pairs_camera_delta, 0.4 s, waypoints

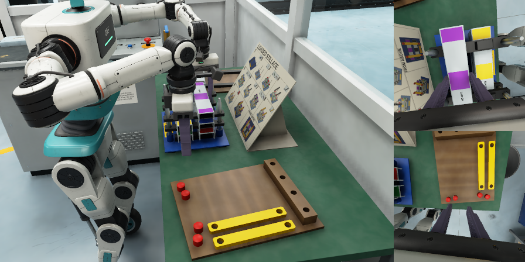R -28 38 863, 4 84 55, 3 55 -84, 41. L 17 -128 1253, 4 84 55, -99 10 -9, 56. Base. Camera 1539, -4 -84 -55

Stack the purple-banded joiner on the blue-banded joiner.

R: position x=+0 y=+0 z=+0 rotation rx=+0.1 ry=+0.0 rz=+0.0 | L: position x=+0 y=+0 z=+0 rotation rx=+0.0 ry=-0.1 rz=+0.1 grip=+12 | base forward=+0 left=+0 turn_left=+0.0
